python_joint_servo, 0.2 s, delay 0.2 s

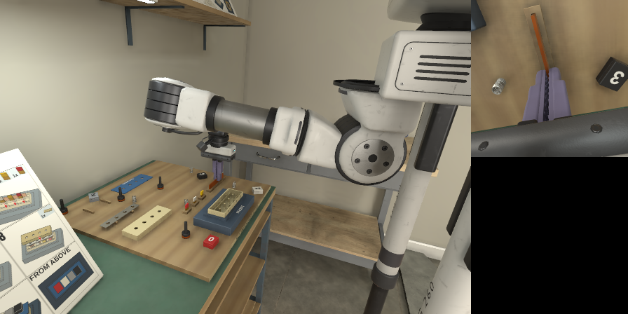R joints -14 98 104 101 85 76 4, 657 -290 41, 0 1 -100, 100 1 0, 2. Torso joints 680. Base. Camera 275 495 450, 35 -87 -36, -92 -39 5
arm.servo_j([-0.246, 1.712, 1.808, 1.770, 1.475, 1.318, 0.064])
arm.gripper.move(0.002)
torso.move(0.680)
base.move(0.000, 0.000, 0.000)

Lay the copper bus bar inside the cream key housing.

arm.servo_j([-0.253, 1.732, 1.785, 1.779, 1.455, 1.335, 0.064])
arm.gripper.move(0.000)
